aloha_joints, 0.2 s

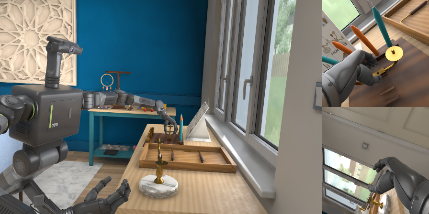R joints 64 59 -87 74 -129 -57 -51, 583 -277 169, 11 90 41, 99 -15 5, 50, tips 15 14 125, 24 79 125, 6 79 125, -10 40 66, -21 39 59. L joints 99 88 -109 47 132 -50 -41, 395 754 66, 3 -12 -99, -97 -23 0, 37, tips 15 -21 124, 21 -73 125, 4 -73 125, -13 -72 121, -28 -74 109. Torso joints 196. Base. Camera 939 -850 499, -36 92 -14, 93 37 5
[1.735, 1.538, -1.903, 0.813, 2.305, -0.876, -0.716, 0.38, 0.015, -0.021, 0.124, 0.021, -0.073, 0.125, 0.004, -0.073, 0.125, -0.013, -0.072, 0.121, -0.028, -0.074, 0.109, 1.117, 1.028, -1.521, 1.298, -2.245, -0.990, -0.897, 0.52, 0.015, 0.014, 0.125, 0.024, 0.079, 0.125, 0.006, 0.079, 0.125, -0.010, 0.040, 0.066, -0.021, 0.039, 0.059, 0.196, 0.000, 0.000, 0.000]

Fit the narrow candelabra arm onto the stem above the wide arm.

[1.669, 1.516, -1.928, 0.785, 2.415, -0.837, -0.780, 0.37, 0.015, -0.023, 0.124, 0.021, -0.071, 0.125, 0.004, -0.072, 0.125, -0.013, -0.071, 0.121, -0.028, -0.073, 0.109, 1.117, 1.028, -1.521, 1.299, -2.245, -0.990, -0.897, 0.52, 0.015, 0.014, 0.125, 0.024, 0.079, 0.125, 0.006, 0.079, 0.125, -0.010, 0.041, 0.065, -0.021, 0.039, 0.059, 0.196, 0.000, 0.000, 0.000]
